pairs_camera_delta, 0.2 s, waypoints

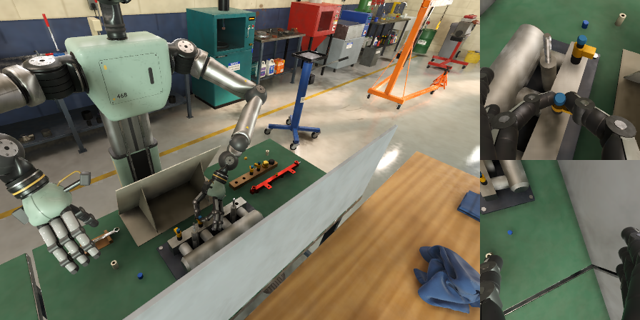R -337 173 535, 43 79 43, 40 26 -88, 126, tips 0 -75 145, 23 74 147, 0 74 147, -23 74 147. L -146 211 895, -44 89 -12, -85 -36 39, 5, tips 0 12 144, 23 -78 145, 0 -11 145, -23 -78 145. Base. Camera 833, 5 -79 -61

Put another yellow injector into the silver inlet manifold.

R: position x=+0 y=-1 z=+0 rotation rx=-0.1 ry=+0.0 rz=+0.0 thumb thumb_x=+0 thumb_y=+0 thumb_z=+0 index index_x=+0 index_y=+0 index_z=+0 middle middle_x=+0 middle_y=+0 middle_z=+0 ring ring_x=+0 ring_y=+0 ring_z=+0 | L: position x=+1 y=-4 z=-2 rotation rx=+0.0 ry=+0.2 rz=-0.1 grip=-5 thumb thumb_x=+0 thumb_y=-21 thumb_z=-11 index index_x=+0 index_y=+0 index_z=+0 middle middle_x=+0 middle_y=+31 middle_z=-17 ring ring_x=+0 ring_y=+0 ring_z=+0 | base forward=+0 left=+0 turn_left=+0.0
